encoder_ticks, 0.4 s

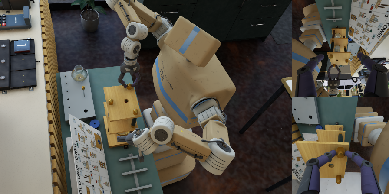R joints 129 18 -90 124 -66 31 33, 273 -69 311, 2 19 -98, -99 11 0, 22, tips 0 -19 146, 0 19 146. L joints 144 45 -118 98 -68 57 -33, 368 234 397, -5 -50 -86, 99 -10 0, 90, tips 0 54 146, 0 -53 147. Torso joints 462. Base. Camera 614 665 1436, -29 -47 -83, -93 35 13
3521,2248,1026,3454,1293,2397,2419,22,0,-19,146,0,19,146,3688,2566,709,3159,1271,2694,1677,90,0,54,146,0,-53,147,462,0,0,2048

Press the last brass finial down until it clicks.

3523,2249,1027,3453,1292,2400,2418,2,0,5,135,0,-15,129,3688,2566,709,3160,1271,2694,1678,90,0,54,146,0,-54,146,462,0,0,2048
